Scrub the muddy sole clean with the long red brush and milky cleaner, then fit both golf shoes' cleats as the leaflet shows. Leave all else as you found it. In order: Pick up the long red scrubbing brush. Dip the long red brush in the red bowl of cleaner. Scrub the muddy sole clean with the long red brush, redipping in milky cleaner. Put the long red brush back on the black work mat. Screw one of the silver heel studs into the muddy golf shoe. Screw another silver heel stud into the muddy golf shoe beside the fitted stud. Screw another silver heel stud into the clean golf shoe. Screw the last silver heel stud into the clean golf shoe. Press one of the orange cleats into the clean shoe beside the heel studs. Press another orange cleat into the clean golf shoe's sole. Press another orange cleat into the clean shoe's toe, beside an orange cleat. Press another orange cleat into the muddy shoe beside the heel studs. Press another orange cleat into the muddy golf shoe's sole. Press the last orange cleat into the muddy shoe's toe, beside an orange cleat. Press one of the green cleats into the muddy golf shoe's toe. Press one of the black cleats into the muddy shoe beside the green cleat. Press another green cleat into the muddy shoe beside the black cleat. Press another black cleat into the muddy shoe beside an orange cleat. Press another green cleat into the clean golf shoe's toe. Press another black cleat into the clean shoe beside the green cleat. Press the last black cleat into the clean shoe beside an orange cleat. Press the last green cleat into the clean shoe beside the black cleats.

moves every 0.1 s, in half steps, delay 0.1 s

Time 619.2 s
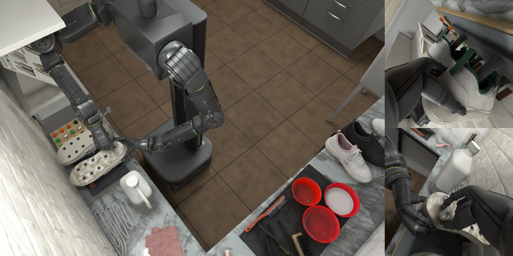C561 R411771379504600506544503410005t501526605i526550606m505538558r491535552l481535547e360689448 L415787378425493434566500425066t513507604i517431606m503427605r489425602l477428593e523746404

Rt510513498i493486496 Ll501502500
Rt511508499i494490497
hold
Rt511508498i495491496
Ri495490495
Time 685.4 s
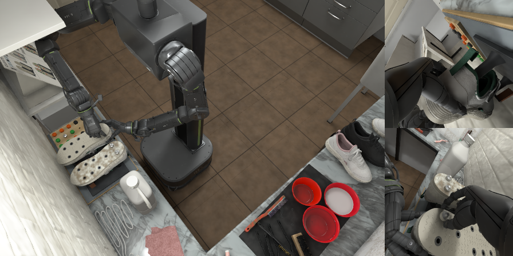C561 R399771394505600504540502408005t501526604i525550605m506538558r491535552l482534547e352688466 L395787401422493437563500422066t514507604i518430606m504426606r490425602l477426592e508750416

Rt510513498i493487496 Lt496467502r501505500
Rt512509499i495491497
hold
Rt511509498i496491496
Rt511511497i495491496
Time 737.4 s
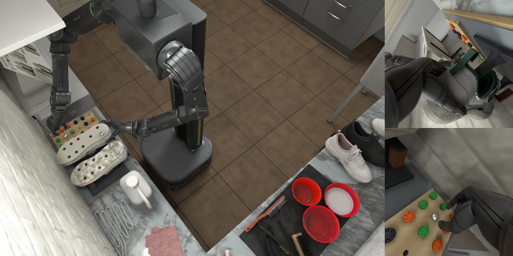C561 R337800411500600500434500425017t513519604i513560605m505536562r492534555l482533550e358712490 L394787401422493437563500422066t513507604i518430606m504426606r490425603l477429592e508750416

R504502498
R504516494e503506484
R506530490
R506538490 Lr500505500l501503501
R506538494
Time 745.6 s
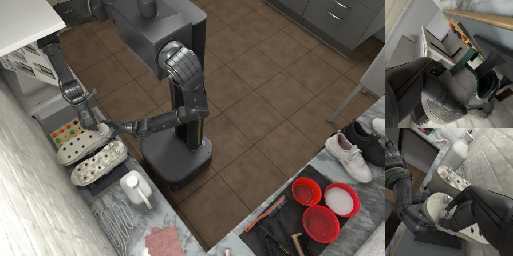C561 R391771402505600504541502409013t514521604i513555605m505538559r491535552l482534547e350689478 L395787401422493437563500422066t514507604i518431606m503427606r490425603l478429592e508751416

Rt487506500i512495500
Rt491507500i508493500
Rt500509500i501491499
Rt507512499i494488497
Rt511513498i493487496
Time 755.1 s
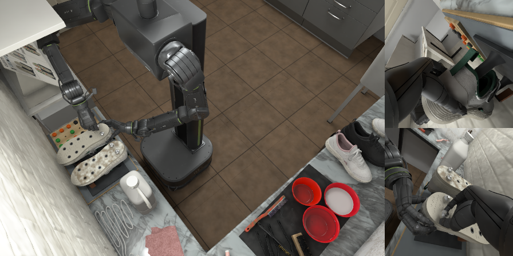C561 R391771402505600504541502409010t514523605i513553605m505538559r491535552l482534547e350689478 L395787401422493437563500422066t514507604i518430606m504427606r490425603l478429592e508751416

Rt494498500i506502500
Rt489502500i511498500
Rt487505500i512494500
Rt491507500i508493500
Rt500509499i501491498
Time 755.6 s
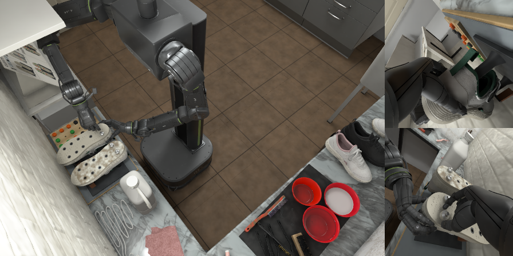C561 R391771402505600504541502409009t503523605i525552606m505538559r491535552l482534547e350689478 L395787401422493437563500422066t514507604i518431606m504427606r490425603l478429592e508751416

Rt508512499i495488497 Lt497467502l501503500
Rt510513497i492487495
Rt511508499i494491497
Rt511508498
hold
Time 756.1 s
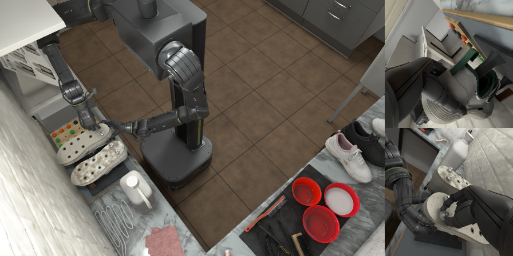C561 R391771402505600504541502409001t504528605i522547605m505538559r491535552l482534547e350689478 L395787401422493437563500422066t514507604i518431606m504427606r490425603l478429592e508751416

Rt511510497i495491496
Rt511511496i495490495
Ri495490495
Rt510513495i496489495
Ri496488495
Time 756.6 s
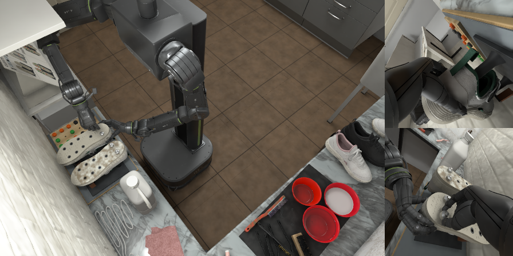C561 R391771402505600504541502409005t509525605i519549605m505538559r491535552l482534547e350689478 L395787401422493437563500422066t514507604i518431606m504427606r490425603l478429592e508751416

Rt508514495
Rt504499500i497502500
Rt502496500i499505500
Ri500505500
Rt496497500i504503500
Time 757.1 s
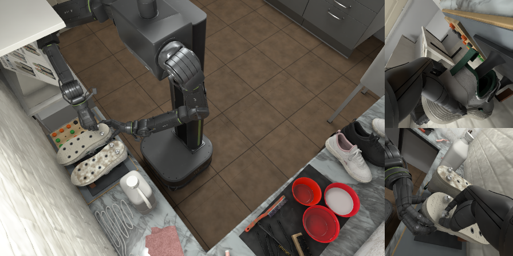C561 R391771402505600504541502409010t514522605i513553605m505538559r491535552l482534547e350689478 L395787401422493437563500422066t514507604i518431606m504427606r490425603l478429592e508751416

Rt490500500i509500500
Rt487504500i512496500
Rt489506500i511494500
Rt496509499i504492499
Rt505511499i497489498
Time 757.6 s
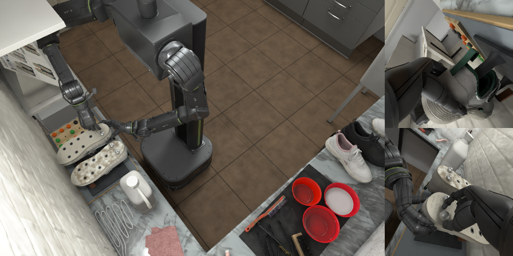C561 R391771402505600504541502409007t501524605i526551605m505538559r491535552l482534547e350689478 L395787401422493437563500422066t514507604i518431606m504427606r490425603l478429592e508751416

R502500502t510513498i492487496
Rt512508499
hold
Rt511508498i495491496
Ll500504501
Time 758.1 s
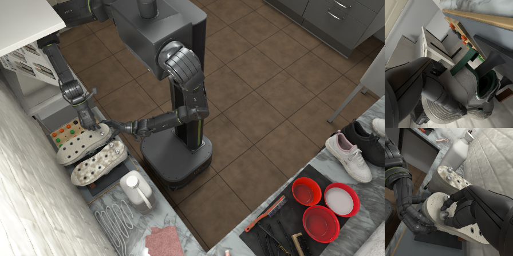C561 R391771402505600504541502409002t505528605i523547605m505538559r491535552l482534547e350689478 L395787401422493437563500422066t514507604i518431606m504427606r490425603l478429592e508751416

Rt511510496i495490495
Rt511511496i495490495
Rt511512496i495489495
Rt510513496
hold
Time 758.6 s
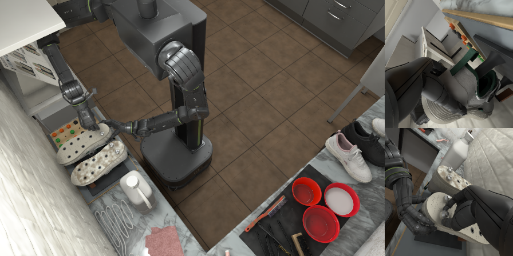C561 R391771402505600504541502409006t510525605i516551605m505538559r491535552l482534547e350689478 L395787401422493437563500422066t514507604i518431606m504427606r490425603l478429592e508751416

Rt504500500i498501500
Rt502497500i498503500
Rt502495500i498505500
Rt499496499i502503499 Ll500503500
Rt493499500i507501500
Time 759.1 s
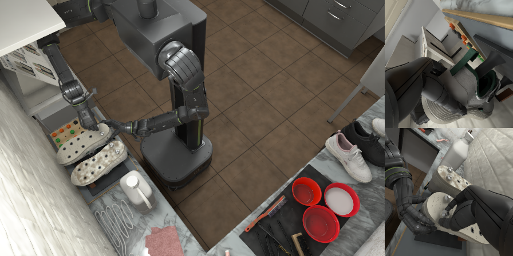C561 R391771402505600504541502409012t514522605i513555605m505538559r491535552l482534547e350689478 L395787401422493437563500422066t514507604i518431606m504427606r490425603l478429592e508751416

Rt488503500i512497500
Rt487506500i512494500
Rt493508500i507493500
Rt501510499i499491498
Rt508512498i493488496
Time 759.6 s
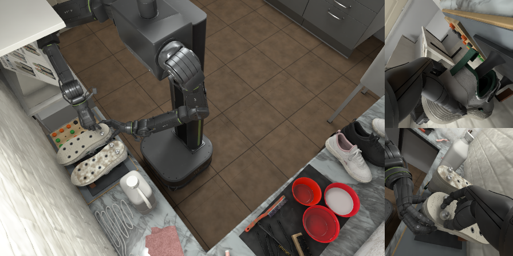C561 R391771402505600504541502409004t501526605i527550605m505538559r491535552l482534547e350689478 L395787401422493437563500422066t514507604i518431606m504427606r490425603l478429592e508751416

Rt510512498i492487496
Rt511507499i495491497
Ri495491497
Rt511508498i495491496
Rt511509497i494491495
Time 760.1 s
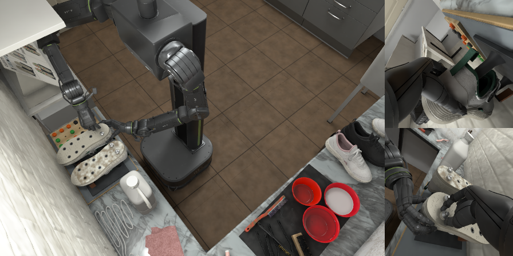C561 R391771402505600504541502409002t505528605i522547605m505538559r491535552l482534547e350689478 L395787401422493437563500422066t514507604i518431606m504427606r490425603l478429592e508751416

Rt511511496
Rt511512496i496489495
Rt510513495i497488495
hold
hold
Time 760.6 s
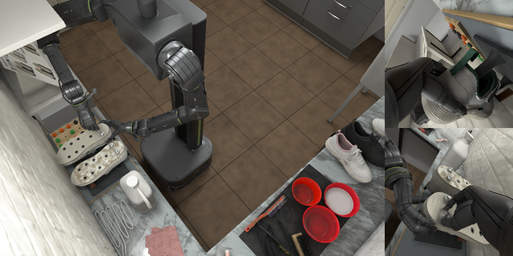C561 R391771402505600504541502409006t512525605i515551605m505538559r491535552l482534547e350689478 L394787401422493437563500422066t514507604i518431606m504427606r490425603l478429592e508751416

Rt502498500i498502500
Rt501495500i498505500
Rt500496500i500505500
Rt495497500i505502500
Rt489501500i510499500
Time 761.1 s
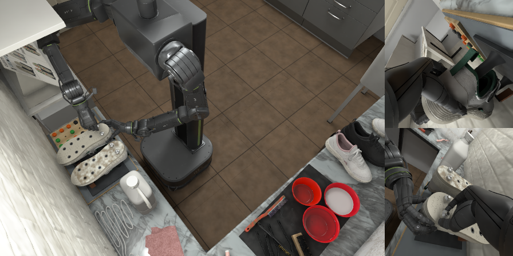C561 R391771402505600504541502409013t514521604i513555605m505538559r491535552l482534547e350689478 L395787401422493437563500422066t514507604i518431606m504427606r490425603l478429592e508751416

Rt486505500i512495500
Rt490507500i509493500
Rt498509499i502492499
Rt506512498i495489497
Rt510513498i492487496
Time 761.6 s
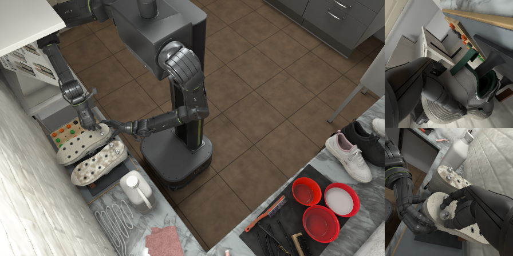C561 R391771402505600504541502409002t502528604i525548605m505538559r491535552l482534547e350689478 L395787401422493437563500422066t514507604i518431606m504427606r490425603l478429592e508751416

Rt511508499i494490497
Ri495491497 Lm500515497l501504501
Rt511508498i496491496
R502500500t511509497i495490495
hold
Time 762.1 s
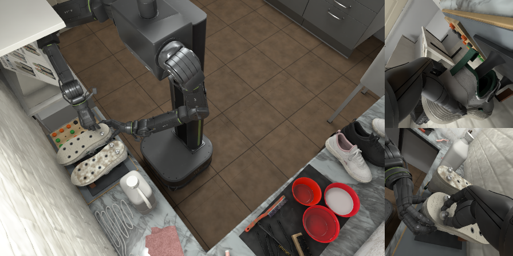C561 R391771402505600504541502409002t505527605i522548606m505538559r491535552l482534547e350689478 L395787401422493437563500422066t514507604i518431606m504427606r490425603l478429592e508751416

Rt511511496i495489495 Ll500503500
hold
Rt510513495i497488495
Rt508514495
Rt503500500i497501500
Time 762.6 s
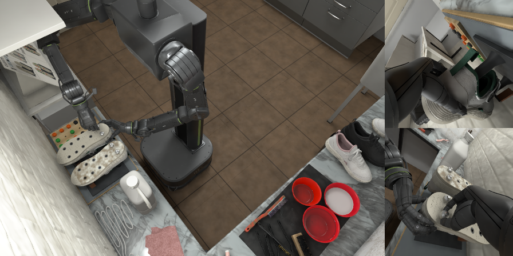C561 R391771402505600504541502409007t513525604i515551606m505538559r491535552l482534547e350689478 L395787401422493437563500422066t514507604i518431606m504427606r490425603l478429592e508751416

Rt502496500i498504500
Rt501495500i499505500
Rt498497499i503503499
Rt491500500i508500500
Rt487504500i512497500
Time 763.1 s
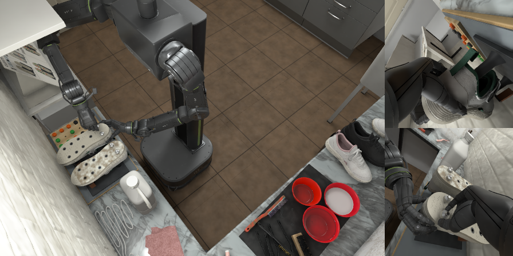C561 R391771402505600504541502409013t514521604i515555605m505538559r491535552l482534547e350689478 L395787401422493437563500422066t514507604i518431606m504427606r490425603l478429592e508751416

Rt487506500i511494500
Rt494508500i505493499
Rt503510499i498490498
Rt510513498i493487496
Rt512509499
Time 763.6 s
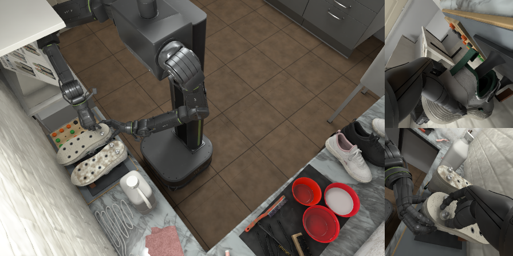C561 R391771402504600504541502409000t502529604i525547605m505538559r491535552l482534547e350689478 L395787401422493437563500422066t514507604i518431606m504427606r490425603l478429592e508751416

Rt511507499 Lm500515497l501504501
Ri495491496
Rt510508498i494491496
Rt511509497
Rt511511496i494490495 Ll500503500
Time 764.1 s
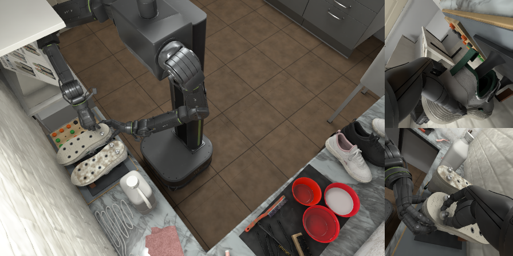C561 R391771402505600504541502409003t505527605i521548605m505538559r491535552l482534547e350689478 L395787401422493437563500422066t514507604i518431606m504427606r490425603l478429592e508751416

Rt511512495
Ri496488495
hold
Rt504500500i497501500
Rt502498500i498503500 Ll501504501
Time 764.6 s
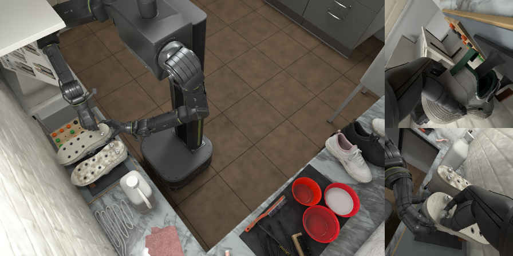C561 R391771402505600504541502409007t513525604i514551605m505538559r491535552l482534547e350689478 L395787401422493437563500422066t514507604i518430606m504427606r490425603l477429592e508751416

Rt502496500i499505500
Rt500496500i501503500
Rt494498500i506502500
Rt489502500i511498500 Lt496467502l500503500
Rt487506500i512495500
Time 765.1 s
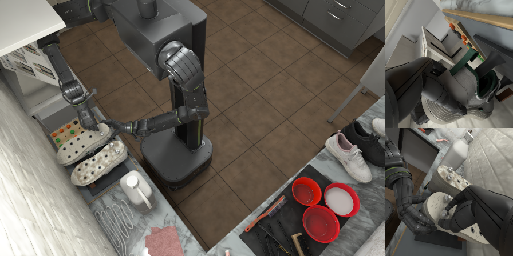C561 R391771402505600504541502409013t511520605i516555605m505538559r491535552l482534547e350689478 L395787401422493437563500422066t514507604i518431606m504427606r490425603l478429592e508751416

Rt491507499i508493499
Rt500509499i501491498
Rt507512499i495488497
Rt510513498i492487496 Ll501504501
Rt511508499i494491497
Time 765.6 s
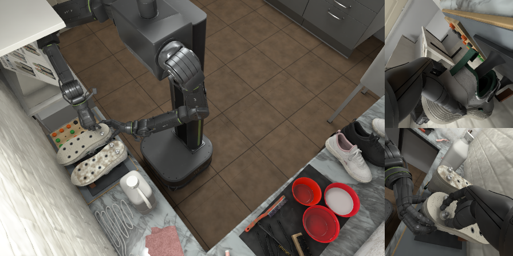C561 R391771402504600504541502409000t503529604i524546605m505538559r491535552l482534547e350689478 L395787401422493437563500422066t513507604i518431606m504427606r490425603l477429592e508751416

hold
Rt511508498i495491496
Rt511509497 Ll500503501
Rt511510496i495490495
Rt511512496i496489495
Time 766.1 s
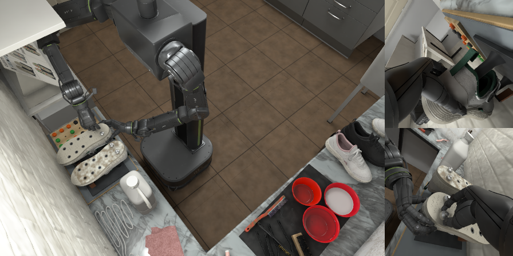C561 R391771402505600504541502409004t506526605i520549606m505538559r491535552l482534547e350689478 L395787401422493437563500422066t513507604i518431606m504427606r490425603l478429592e508751416

Ri496489495
Ri496488495 Ll501502500
Rt509514495
Rt504499500i497502500
Rt502496499i499505500
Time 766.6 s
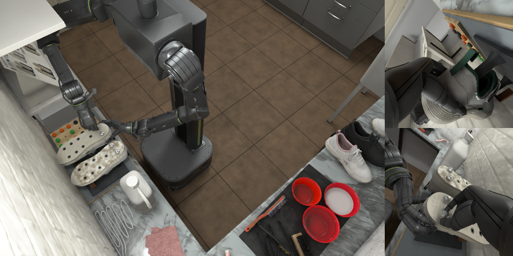C561 R391771402505600504541502409007t514524605i513551605m505538559r491535552l482534547e350689478 L394787401422493437563500422066t513507604i518431606m504427606r490425603l478429592e508751416

Ri500505500
Rt496497500i504503500
Rt490500500i509500500
Rt487504500i513496500
Rt489506500i511494500
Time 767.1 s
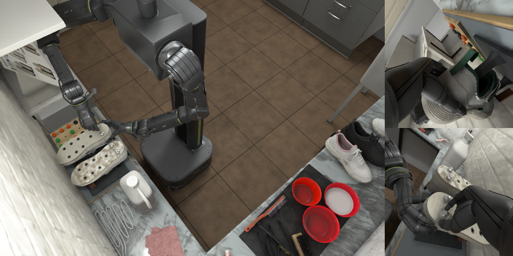C561 R391771402505600504541502409013t509521604i519555605m505538559r491535552l482534547e350689478 L395787401422493437563500422066t513507604i518431606m504427606r490425603l478429592e508751416

Rt496508500i504492499
Rt504511499i496489497 Lt498467502l500503501
Rt510514498i492486496
Rt512509499i494490497
hold
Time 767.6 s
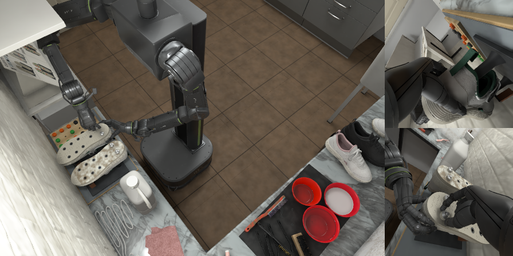C561 R391771402505600504541502409000t503529604i524546605m505538559r491535552l482534547e350689478 L395787401422493437563500422066t513507604i518431606m504427606r490425603l477429592e508751416

Rt511508498i495491496
Ri494491495 Ll500501500
Rt511510496
Rt511511496i495490495
Ri496489495
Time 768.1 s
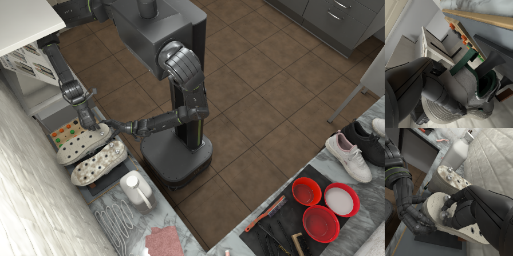C561 R391771402505600504541502409004t507526605i520549605m505538559r491535552l482534547e350689478 L395787401422493437563500422066t513507604i518430606m504427606r490425603l477428592e508751416

Rt510513495i496489495 Ll500503501
hold
Rt504500500i497501500
Rt502497500i498503500 Ll501502500
Rt501496500i499505500
